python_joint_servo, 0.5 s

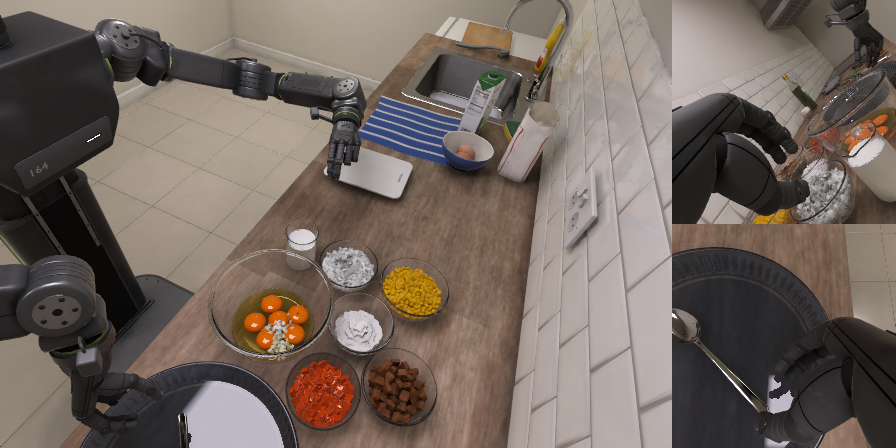R joints 113 56 -120 110 -102 76 5, 540 -277 101, 59 29 -75, -35 -75 -56, 36, tips 13 15 104, 19 63 106, 5 64 105, -9 34 56, -18 33 50. L joints 49 53 -35 78 129 -66 -68, 576 244 157, 21 -57 -79, -27 74 -61, 23, tips 13 -22 104, 20 -57 105, 5 -57 105, -8 -34 55, -18 -33 50. Torso joints 744. Camera 799 -340 664, -22 65 -73, 90 42 10
right.servo_j([1.965, 0.970, -2.097, 1.926, -1.785, 1.328, 0.084])
right.gripper.move(0.036)
right.move_thumb(0.013, 0.015, 0.104)
right.move_index(0.019, 0.063, 0.106)
right.move_middle(0.005, 0.064, 0.105)
right.move_ring(-0.009, 0.034, 0.056)
right.move_little(-0.018, 0.033, 0.050)
left.servo_j([0.861, 0.929, -0.611, 1.363, 2.247, -1.147, -1.183])
left.gripper.move(0.023)
left.move_thumb(0.013, -0.022, 0.104)
left.move_index(0.020, -0.057, 0.105)
left.move_middle(0.005, -0.057, 0.105)
left.move_ring(-0.008, -0.034, 0.055)
left.move_little(-0.018, -0.033, 0.050)
torso.move(0.744)

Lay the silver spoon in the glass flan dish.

right.servo_j([2.073, 1.145, -2.033, 2.079, -1.728, 1.355, -0.084])
right.gripper.move(0.035)
right.move_thumb(0.013, 0.015, 0.105)
right.move_middle(0.005, 0.064, 0.106)
right.move_ring(-0.009, 0.034, 0.055)
right.move_little(-0.018, 0.033, 0.049)
left.servo_j([0.863, 0.926, -0.613, 1.359, 2.245, -1.148, -1.184])
left.gripper.move(0.022)
left.move_index(0.019, -0.057, 0.105)
left.move_little(-0.017, -0.033, 0.050)
